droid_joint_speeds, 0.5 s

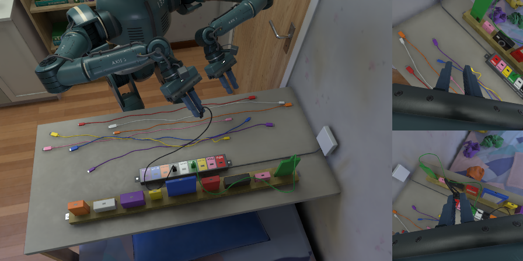R joints 112 35 -90 98 73 -74 57, 580 -107 338, 69 12 -71, 18 -98 0, 10. L joints 100 35 -95 122 55 -91 98, 490 117 200, 67 11 -74, 17 -98 1, 23. Torso joints 410. Base. Camera 992 -419 1052, -43 32 -85, 59 80 0

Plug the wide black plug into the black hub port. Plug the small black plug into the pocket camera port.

[0.00, 0.00, 0.00, 0.00, 0.00, 0.00, 0.00, 1.00, 0.00, 0.00, 0.00, 0.00, 0.00, 0.00, 0.00, 0.79, 0.000, -0.001, -0.012, 0.159]
